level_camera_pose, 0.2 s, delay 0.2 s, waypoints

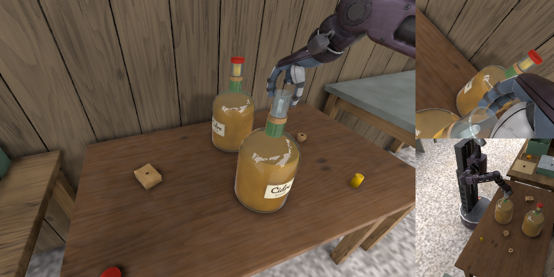R 173 199 425, -3 100 -3, -48 1 88, 49, tips 13 8 104, 20 70 105, 5 70 105, -8 34 53, -18 33 49. Base. Head -13 37. Camera 1245, 0 60 80, 100 0 0
R543550356497600497452501588049t500500500i500500500m500500500r500500500l500500500 B500500500 E500500

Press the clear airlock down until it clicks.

R543543356500600500452500588049t500499500m500501500r500500502 E502504
